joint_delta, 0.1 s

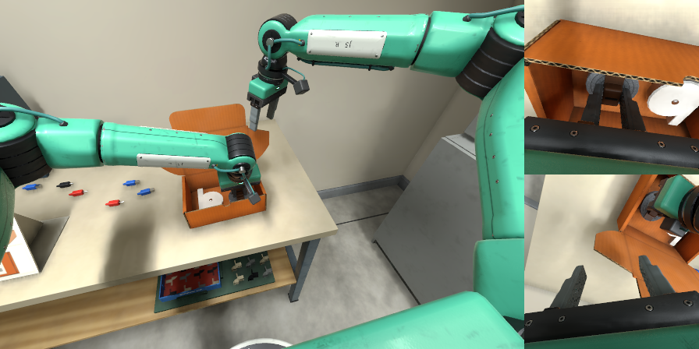R joints 118 33 -109 90 -69 76 -168, 656 -146 232, 15 13 -98, -65 76 0, 71. L joints 99 9 -109 97 -101 72 -86, 580 -54 34, 29 2 -96, -5 100 0, 23. Torso joints 481. Base. Camera 136 -20 527, 71 -17 -69, -23 -97 0

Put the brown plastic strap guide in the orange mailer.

L500501500500501500499510 B500500500
